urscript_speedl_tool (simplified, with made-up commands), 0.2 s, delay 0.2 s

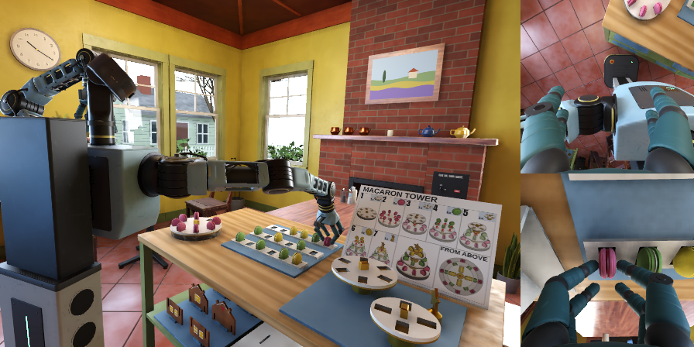R 297 405 1065, 22 94 26, -74 0 67, 23, tips 19 -19 131, 19 20 131, -19 19 131, -19 -19 131. L -564 -2 949, 0 100 0, 94 0 -35, 112, tips 19 66 131, 19 -66 131, -19 -66 131, -19 66 131. Base. Camera 451, 0 14 99, 100 -3 0

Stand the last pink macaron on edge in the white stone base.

right: speedl(in_tool([-0.005, 0.001, -0.006, 0.00, 0.00, 0.00]), a=5)
right: rq_move(244)
right: set_thumb([0.000, 0.005, -0.009])
right: set_index([0.000, -0.010, -0.009])
right: set_middle([0.000, -0.019, -0.010])
right: set_ring([0.000, 0.013, -0.010])
left: speedl(in_tool([0.000, 0.000, 0.000, 0.00, 0.00, 0.00]), a=5)
left: rq_move(0)
left: set_thumb([0.000, 0.000, 0.000])
left: set_index([0.000, 0.000, 0.000])
left: set_middle([0.000, 0.000, 0.000])
left: set_ring([0.000, 0.000, 0.000])
set_base([0.000, 0.000, 0.00])
